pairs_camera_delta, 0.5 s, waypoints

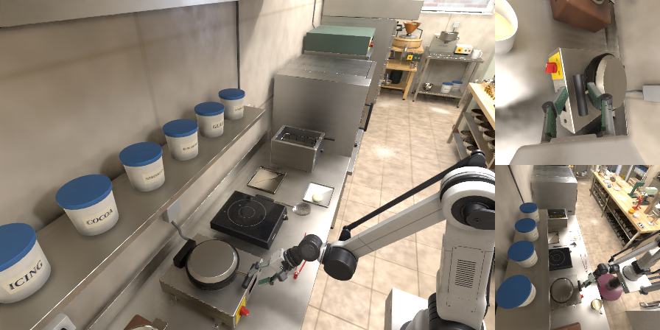R 33 422 999, -73 58 37, -66 -74 -13, 42. Camera 1976, 0 -83 -56

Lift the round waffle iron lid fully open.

position x=-40 y=+32 z=+21 rotation rx=+0.0 ry=+0.1 rz=-0.1 grip=+1
